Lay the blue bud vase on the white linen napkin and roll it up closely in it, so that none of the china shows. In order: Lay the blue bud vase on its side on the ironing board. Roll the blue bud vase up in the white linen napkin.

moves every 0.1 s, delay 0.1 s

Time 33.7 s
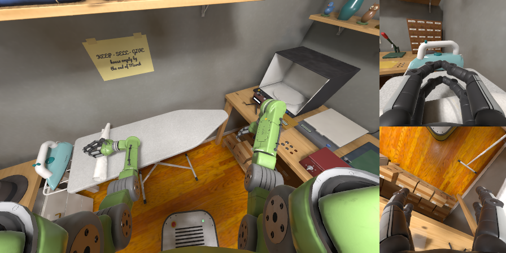C551 R591656352499600500418500557126t518426647i518574647m482574647r482426647e563611283 L353662340401504487487499599000t519503646i518494647m482496646r482505646e438632280

L471501487t500469479i500546464r500455465
L476498489m500544465
L483494492
L492488496m500545464r500455464
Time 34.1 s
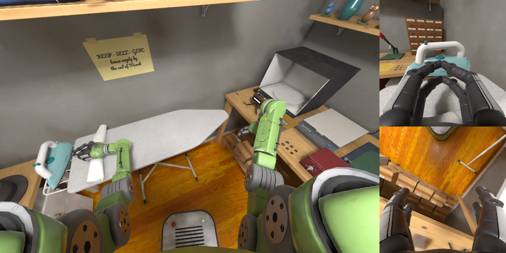C551 R591656352500600500418500557126t518426647i518574647m482574647r482426647e563611282 L342662335401504487487500599000t519502646i518493647m482496647r482504647e434633278

L500484499
L507481501
L511480502
L510484503
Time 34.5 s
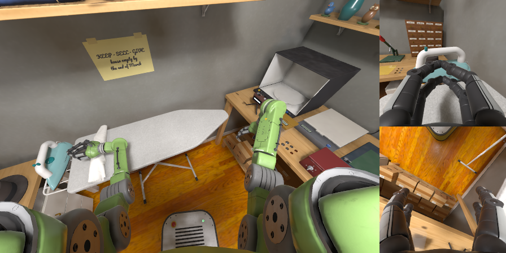C551 R591656352500600500418500557126t518426647i518574647m482574647r482426647e563611282 L341656335401504487487500599000t519502646i518493647m482496647r482505647e434633276

L507489501t500497498i500512495m500509495r500491495
L504494500t500499498i500509496m500506496r500494496
Lt500500499i500507497m500504497r500496497
Lt500497497i500508496m500507496r500493496
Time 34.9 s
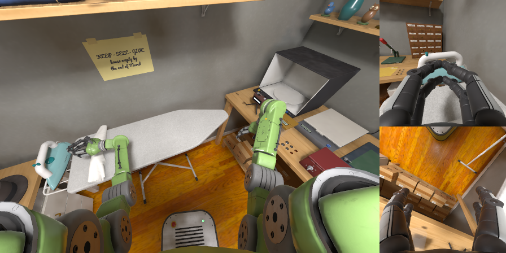C551 R591656352500600500418500557126t518426647i518574647m482574647r482426647e563611282 L344651336401504487487500599000t519505647i518493648m482495647r482506647e436633275

Lt500498498i500505497m500504497r500495497
L501499499i500504498m500504498r500496498
L504496500t500508501i500493501m500493501r500507501
L508493501t500528502i500473502m500473502r500527502
L514488502t500534501i500460500m500460500r500540500
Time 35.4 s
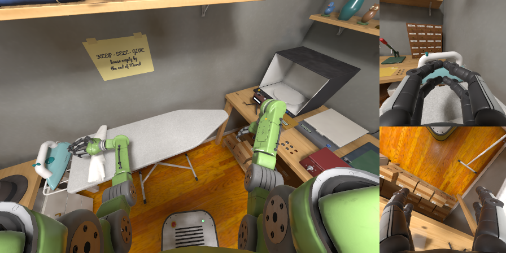C551 R591656352500600500418500557126t518426647i518574647m482574647r482426647e563611282 L345651336401503487487500599000t518507646i518493647m482493646r482507647e436633275

L521484502t500532499i500466499m500465499r500535499
L528481503m500480498r500520498
L532479503t500508499
L534480502t500502500
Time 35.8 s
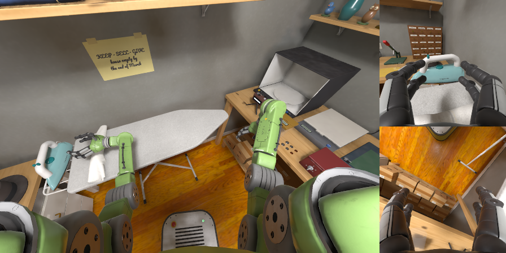C551 R591656352500600500418500557126t518426647i518574647m482574647r482426647e563611282 L353645338401504487487500599074t518545647i518455647m482455647r482545647e440633273

L536483500i500500499
L537486499t500499500i500501500m500501500r500499500
L537489499
L534491498
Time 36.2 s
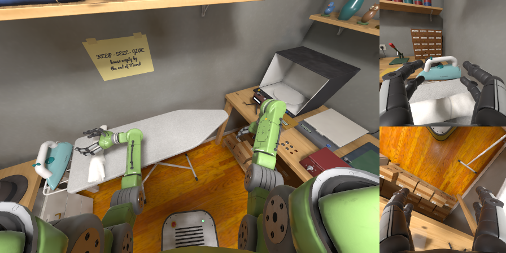C551 R591656352500600500418500557126t518426647i518574647m482574647r482426647e563611282 L369637338401504487487500599078t518547646i518454647m482453646r482547647e445633270

L530492498t500499500i500501500r500499500
L521494499
L513496499
hold
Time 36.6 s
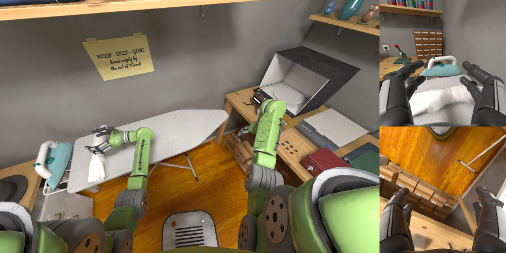C551 R591656352500600500418500557126t518426647i518574647m482574647r482426647e563611282 L381634338401504487487500599076t518546646i518454647m482454646r482546647e449633269

hold
hold
hold
hold
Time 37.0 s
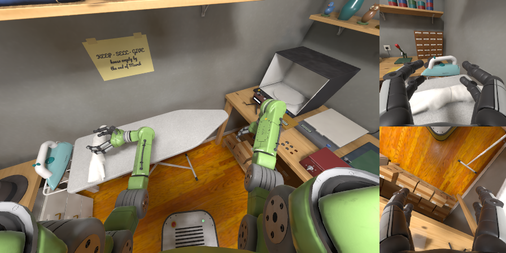C551 R591656352500600500418500557126t518426647i518574647m482574647r482426647e563611282 L383634338401503487487500599076t518546646i518454647m482454646r482546647e449633269

hold
hold
hold
hold
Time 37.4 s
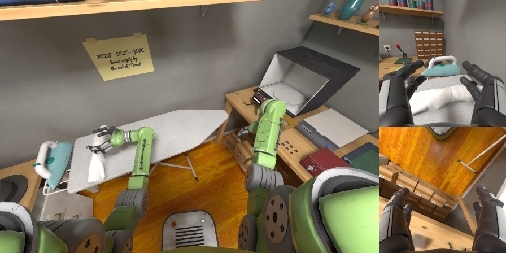C551 R591656352500600500418500557126t518426647i518574647m482574647r482426647e563611282 L383634338401503487487500599076t518546646i518454647m482454646r482546647e449633269

hold
hold
hold
hold
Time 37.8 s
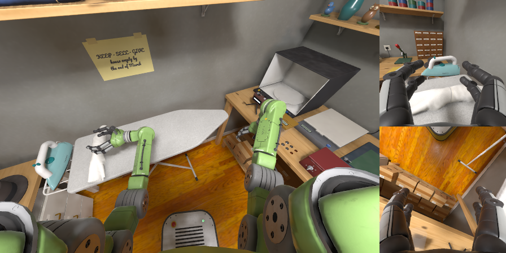C551 R591656352500600500418500557126t518426647i518574647m482574647r482426647e563611282 L383634338401503487487500599076t518546646i518454647m482454646r482546647e449633269

done
